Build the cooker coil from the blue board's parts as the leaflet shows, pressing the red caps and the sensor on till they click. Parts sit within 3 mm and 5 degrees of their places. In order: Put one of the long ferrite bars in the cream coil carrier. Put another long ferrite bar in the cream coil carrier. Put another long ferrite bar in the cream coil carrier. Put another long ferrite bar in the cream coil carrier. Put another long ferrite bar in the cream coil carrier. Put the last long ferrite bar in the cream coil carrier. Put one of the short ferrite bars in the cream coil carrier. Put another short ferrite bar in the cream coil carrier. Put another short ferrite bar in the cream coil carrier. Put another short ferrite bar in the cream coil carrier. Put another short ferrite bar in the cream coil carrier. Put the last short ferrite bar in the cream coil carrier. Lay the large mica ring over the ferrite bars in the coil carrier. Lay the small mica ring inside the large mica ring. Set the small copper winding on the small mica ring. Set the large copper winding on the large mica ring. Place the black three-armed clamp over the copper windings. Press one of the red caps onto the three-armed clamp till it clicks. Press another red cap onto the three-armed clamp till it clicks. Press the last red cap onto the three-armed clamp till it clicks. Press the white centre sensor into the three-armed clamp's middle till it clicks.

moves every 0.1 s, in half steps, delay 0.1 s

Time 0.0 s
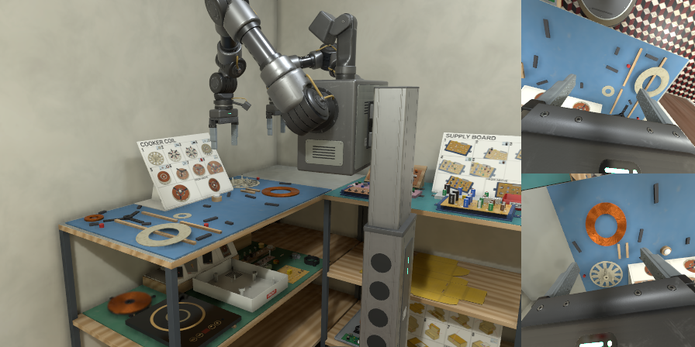C511 R518548714500600500449500414110e578464723 L469548611500600500449500414110e477439558

hold
R504510507
R508524518500498500460
R513548536500494500460
R521572555500492500460
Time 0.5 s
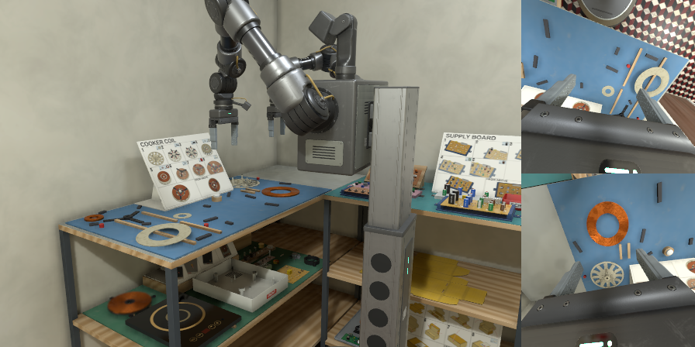C511 R520552717500600500450500413082e579467725 L469548611500600500449500414110e477439558

R528590567500490500460
R530596575500488500465e521574538
R530598575501486502500e522578536
R530600575501486502500e523584533
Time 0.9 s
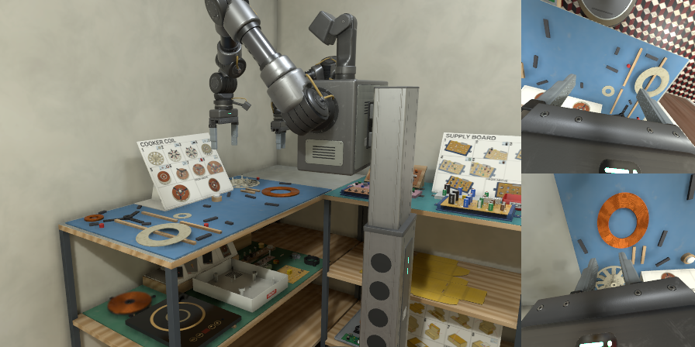C511 R525572732500600499458500409033e583481732 L469548611500600500449500414110e477439558

R530598575501486502500e521590529
R530598575502488499500e517580523
R529596569502488499500e511572516
R525592562503490501500e507570512
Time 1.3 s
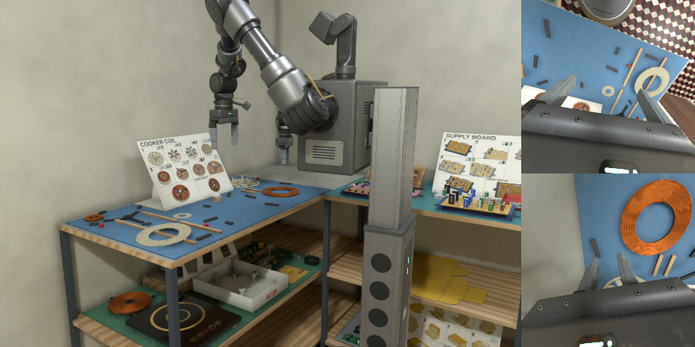C511 R532592747501600500466500406033e586498737 L469548611500600500449500414110e477439558

R517578543501492502500e505566509
R508562523e503550505
R502542508
R500522500
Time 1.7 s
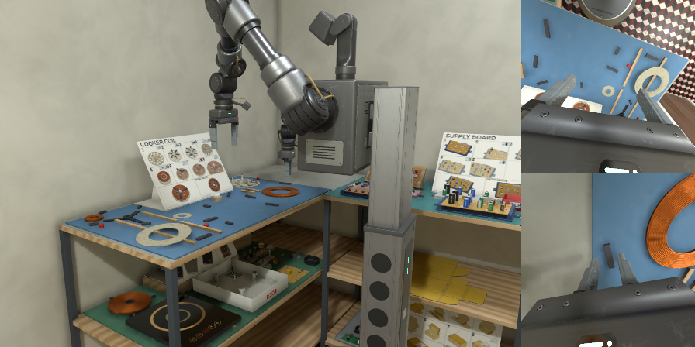C511 R534606753500600500470500405033e586508738 L469548611500600500449500414110e477440558

R497506499
hold
R500500500
hold
hold
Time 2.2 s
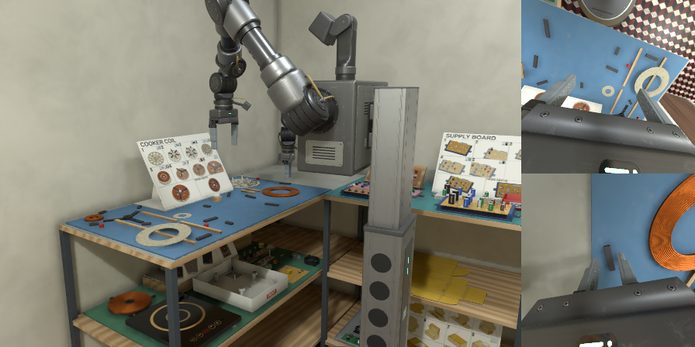C511 R534607753500600500470500405033e586509738 L469548611500600500449500414110e477439558

R499512498
R499524498
R500528500
R498522501
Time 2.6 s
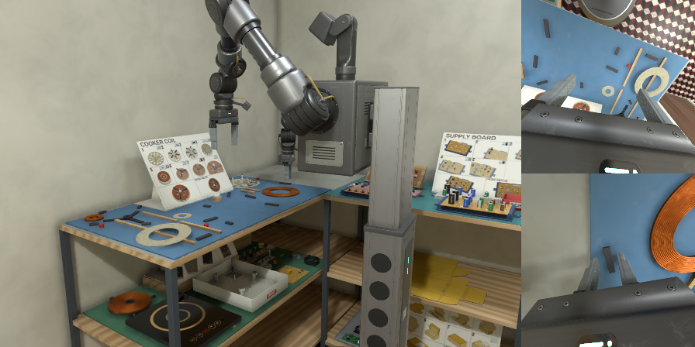C511 R534610753500600500470500405033e585511738 L469548611500600500449500414110e477439558

R500518500
R500514500
R500508500
R499504498500498500475
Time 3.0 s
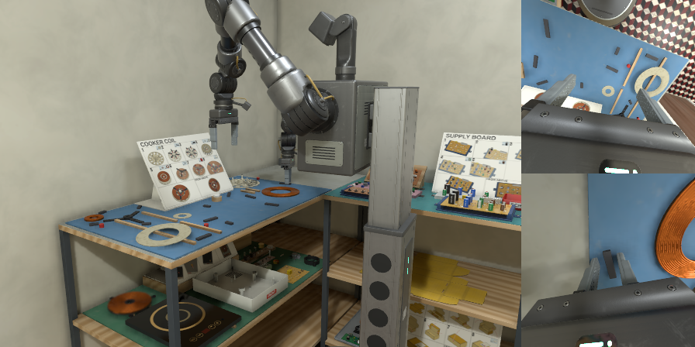C511 R534614753500600500470500405033e584513738 L469548611500600500449500414110e477439558

R499502498
hold
hold
hold
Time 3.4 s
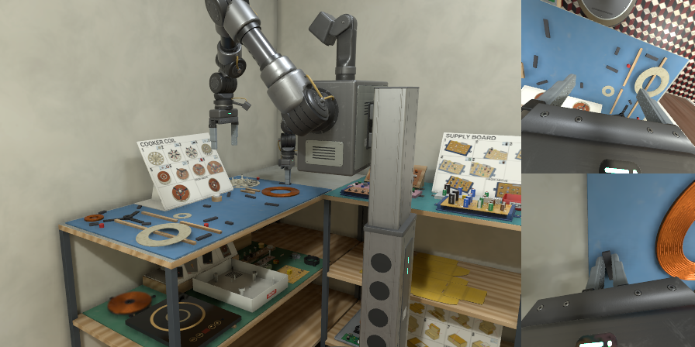C511 R534614753500600500470500404013e584513738 L469548611500600500449500414110e477439558

hold
R500496500
R500482500
R496462500
R478442501500498500500
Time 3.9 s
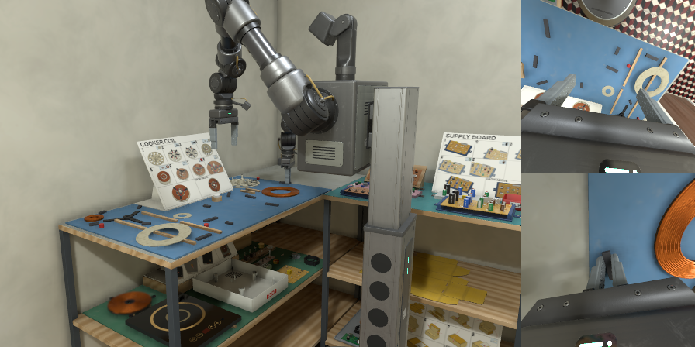C511 R534611753500600500470500404013e585511738 L468548611500600500449500414110e477439558

R452430504500494500500
R420444508499490498500e422466484
R394466511501488497500e386480472
R381482512502488499500e377496463
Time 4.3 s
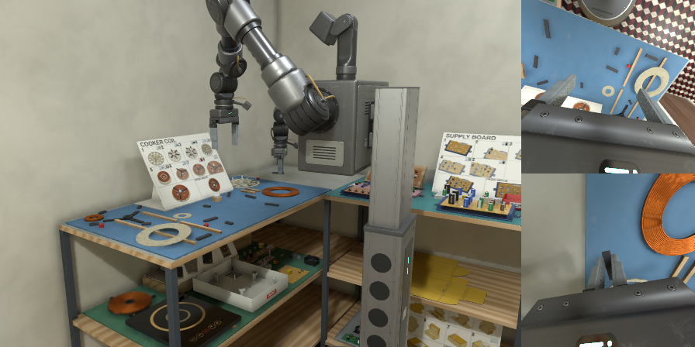C511 R522600754500600499475499403013e578506737 L469548611500600500449500414110e477439558

R380490510501488502500e372506450
R389494509501488502500
R405502510501490502500
R435514506503494501500
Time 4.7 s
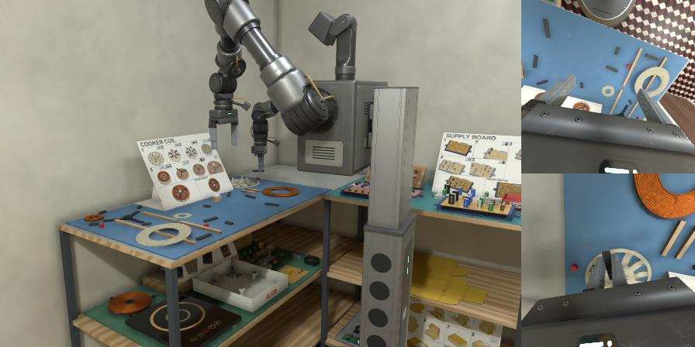C511 R496599757500600499484499401013e545509724 L468548611500600500449500414110e477439558

R463526504
R489526504
R499518503500500500500
R501510502
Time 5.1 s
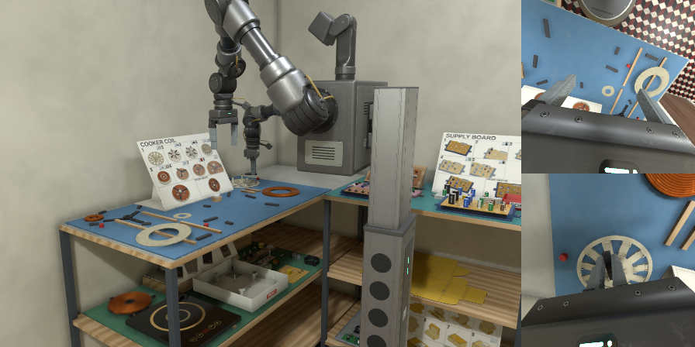C511 R491603757500600500485500401013e538514719 L468548611500600500449500414110e477439558

R500504500e493514495
hold
hold
R502502499
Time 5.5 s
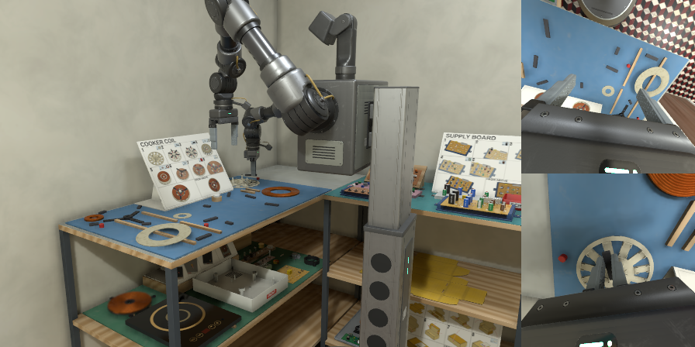C511 R491604757500600500486500401013e537516718 L468548611500600500449500414110e477439558

hold
hold
hold
hold
R502516499
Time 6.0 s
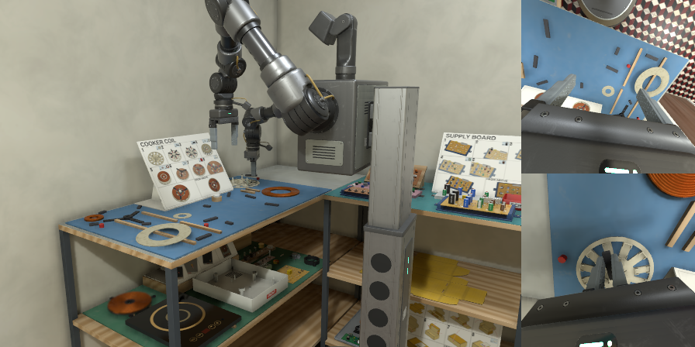C511 R491604757500600500486500401013e537516718 L469548611500600500449500414110e477439558

R503532498
R503538498
R500532500
R500524500
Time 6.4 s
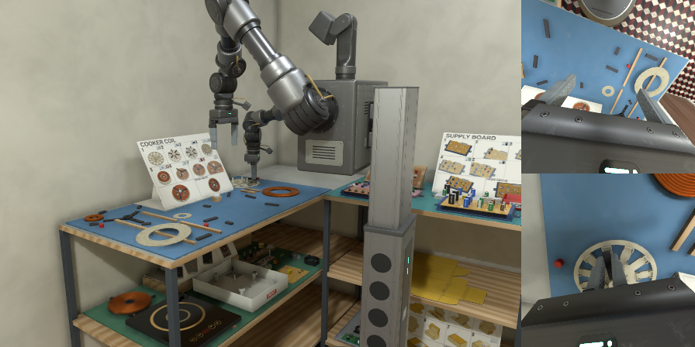C511 R492610757500600500485500401013e537521717 L469548611500600500449500414110e477439558

R500516500
R500510500
hold
R500508500
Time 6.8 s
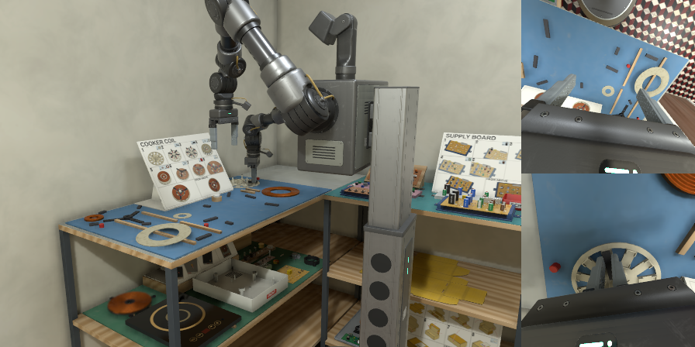C511 R492612757500600501486501401013e536523716 L469548611500600500449500414110e477439558

R500508500498500501500
hold
hold
R499500498
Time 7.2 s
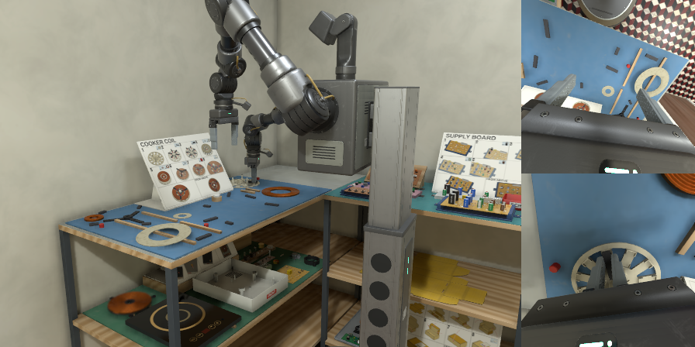C511 R492612757500600500486500401013e536523717 L469548611500600500449500414110e477439558

R499496498
R499494498
hold
R501500497
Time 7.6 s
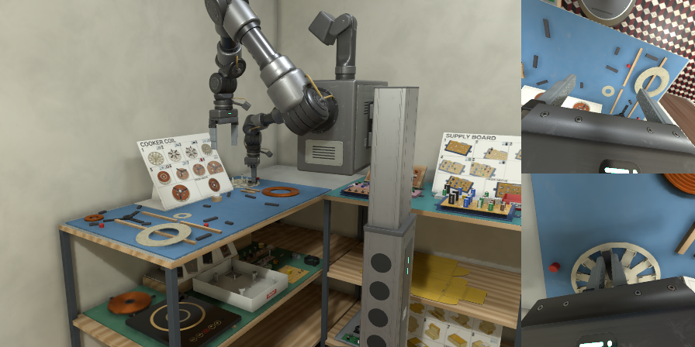C511 R492612757500600500486500401013e537522717 L468548611500600500449500414110e477439558

R499508498
R499510498
hold
R500506500
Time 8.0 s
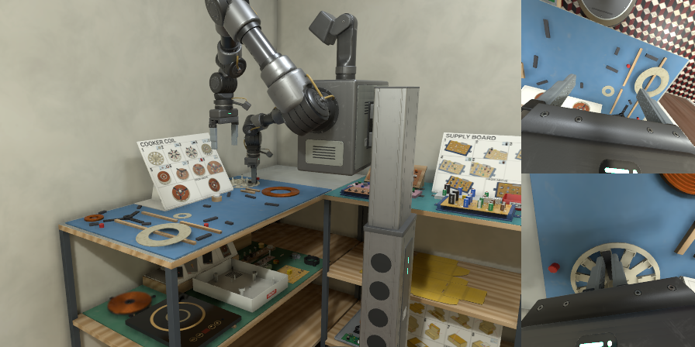C511 R492613757500600500485500401013e536522717 L469548611500600500449500414110e477439558

L500500500
hold
hold
R500502500500500500510
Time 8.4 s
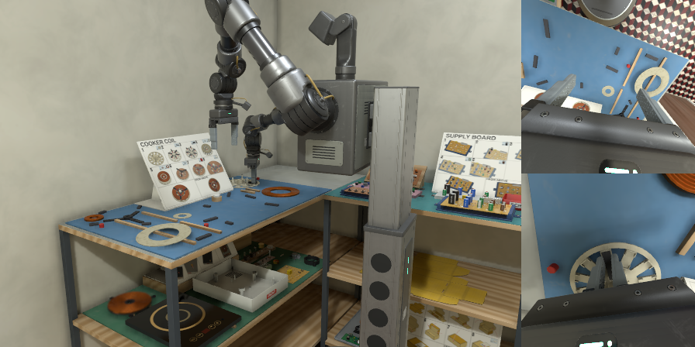C511 R492613757500600500486500401013e536523717 L468548611500600500449500414110e477439558

R500502500500500500507
hold
hold
R500496500
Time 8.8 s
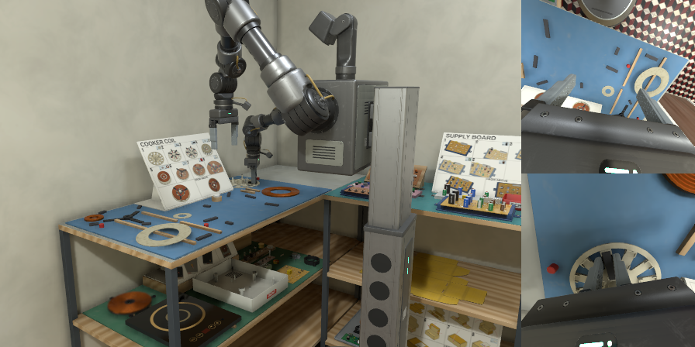C511 R492613757500600500486500401020e536523716 L469548611500600500449500414110e477439558

R502476499
R502456492500496500512
R508446466500480500500
R515448432500460500500
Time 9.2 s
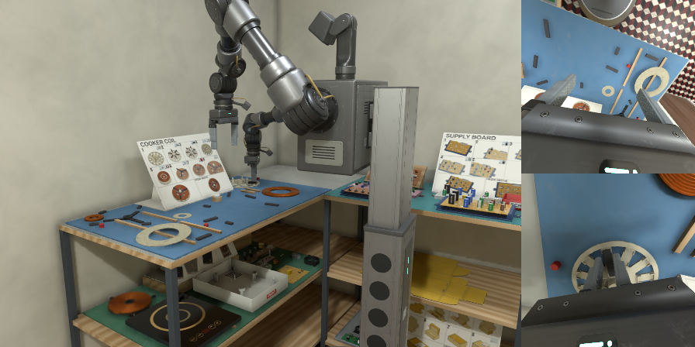C511 R492608755500600500488500401032e540516721 L468548611500600500449500414110e477439558

R520462409500440500500
R522482396500426500500
R520496397500418500500
R518498401497416499500
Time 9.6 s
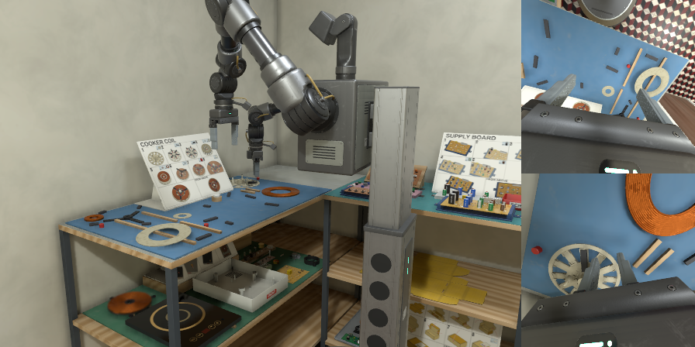C511 R495602740500600501524501403032e550508727 L469548611500600500449500414110e477439558

R518498405497418499500
R520500409499418498500
R519500411499418498500
R518498412499418498500
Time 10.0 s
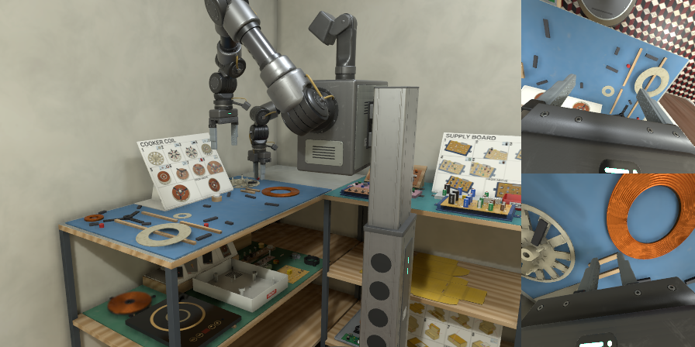C511 R499601720500600501574501433032e553505728 L468548611500600500449500414110e477439558

R519498414500420500500
R519498414498420501500
R519498414497418499500e474484482
R518498412499418498500
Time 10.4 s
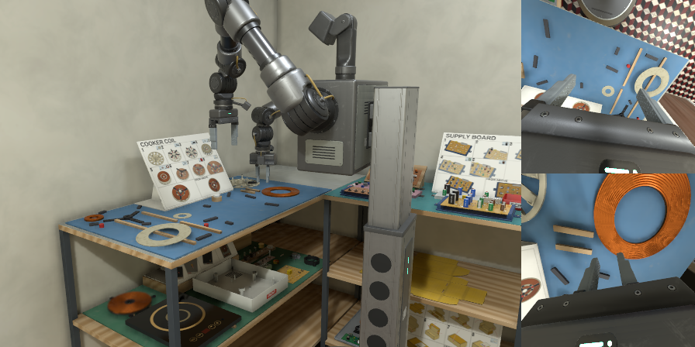C511 R503601700499600500600501492032e549502726 L468548611500600500449500414110e477439558

R518498410500418500500
R519498407500420500500
R519498402499420498500
R520498400499420498500
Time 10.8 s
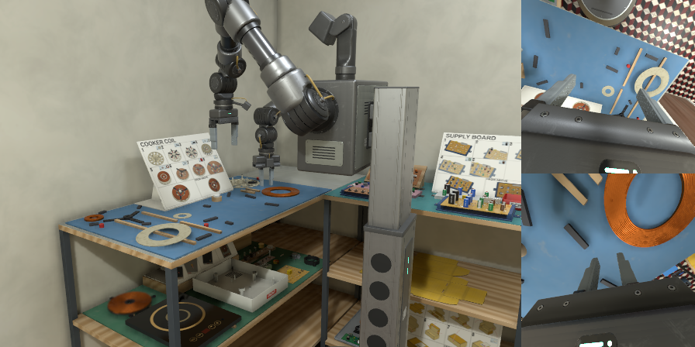C511 R507601681500600501587500549032e540500719 L469548611500600500449500414110e477439558

R521502399500424500500e440496449
R522510403500430500500e437502444
R516524429499452498500e451518457
R508536461497476499500e471530477
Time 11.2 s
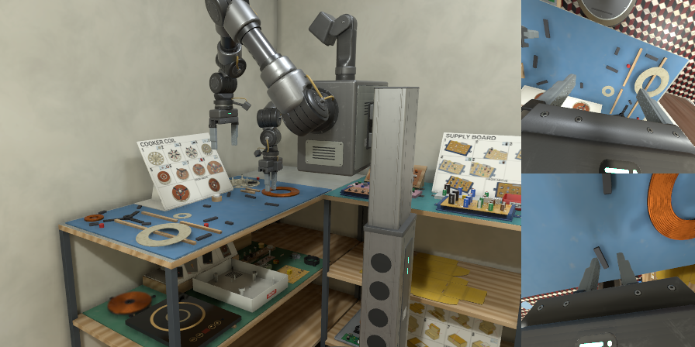C511 R511602661500600501551499586032e528501709 L469548611500600500449500414110e477439558

R502532487e490526494
R501516497e497514499
R501506502500500500500
R500500500
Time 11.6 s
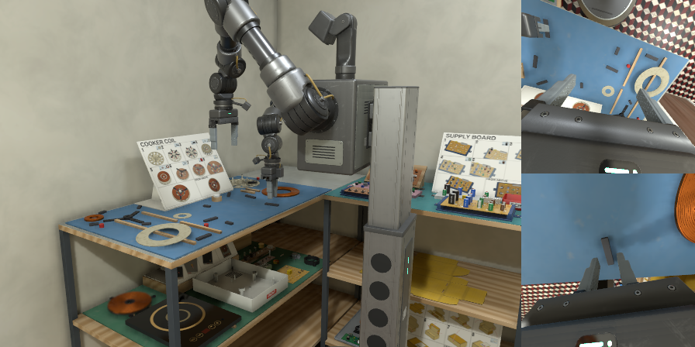C511 R512607659500600500546500589032e526505708 L469548611500600500449500414110e477439558

hold
hold
hold
R500512500
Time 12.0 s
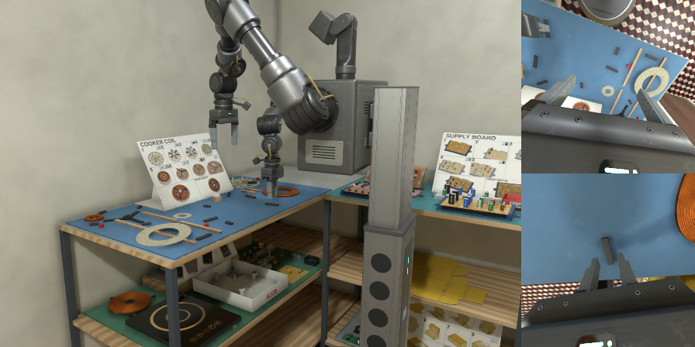C511 R512607658500600500546500589032e526505708 L468548611500600500449500414110e477439558

R502524499
R503528496
R500524500
R500520500
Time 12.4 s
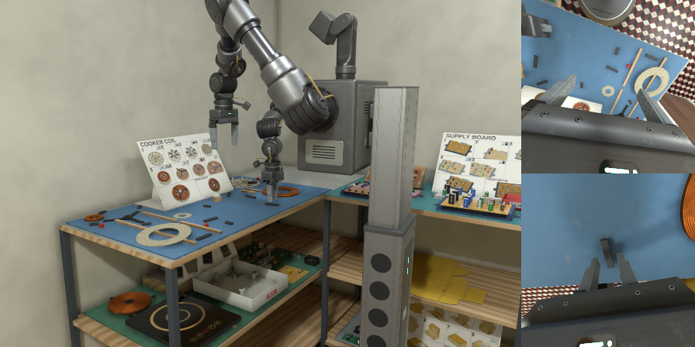C511 R512611658500600500546500589032e526509707 L469548611500600500449500414110e477439558

R500516500
R500508500
R500504500501500502476
hold
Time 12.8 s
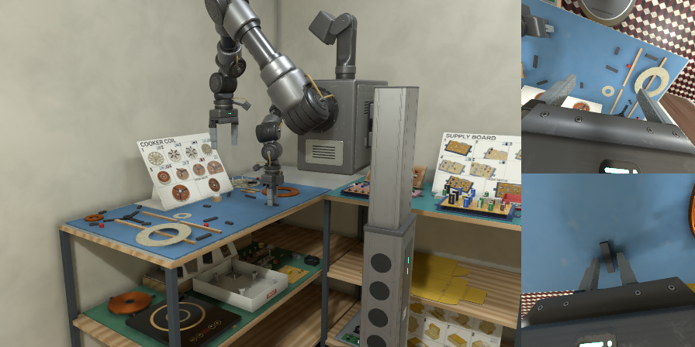C511 R512614658500600500546500589032e526511707 L469548611500600500449500414110e477439558

R501500497500500500500
hold
R500500500
hold
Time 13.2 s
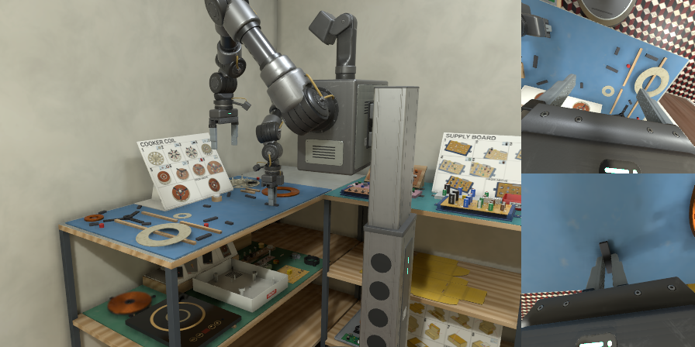C511 R512614658500600500546500589013e526511707 L469548611500600500449500414110e477439558

R500496500
R500476500
R502452508500504500500
R518438540500520500500
R538438577500536500500
